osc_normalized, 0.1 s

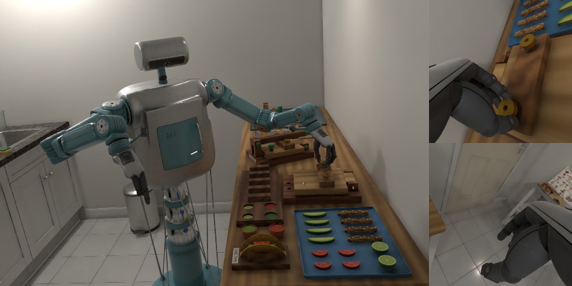R 563 -375 276, 3 16 -99, 97 -25 -1, 29, tips 15 17 124, 15 77 125, 6 43 74. L 523 445 109, -2 0 -100, -100 -5 2, 21, tips 15 -23 125, 24 -60 126, 6 -59 125. Base. Camera 1511 -749 734, -79 53 -31, 58 81 -11

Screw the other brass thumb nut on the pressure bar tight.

[0.000, 0.000, 0.000, 0.000, 0.000, 0.000, 0.41, 0.000, 0.000, 0.000, 0.000, 0.000, 0.000, 0.000, 0.000, 0.000, 0.001, -0.006, -0.001, -0.009, -0.004, -0.333, 0.86, 0.000, 0.000, 0.000, 0.000, 0.000, 0.000, 0.000, 0.000, 0.000, 0.000, 0.000, 0.000]
